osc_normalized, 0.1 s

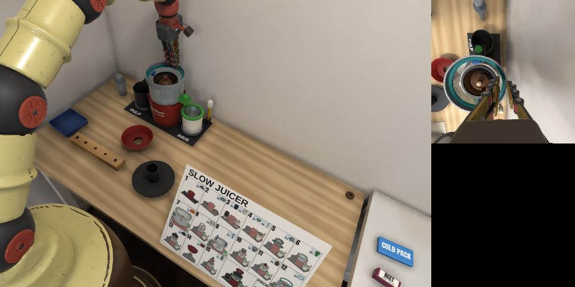R 819 68 259, 14 -1 -99, 98 -12 14, 17. Base. Camera 8 -369 904, 61 17 -78, 37 -92 9

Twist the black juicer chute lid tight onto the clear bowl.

[-0.026, -0.006, 0.044, 0.000, 0.000, 0.000, 0.13, 0.000, 0.000, 0.000]
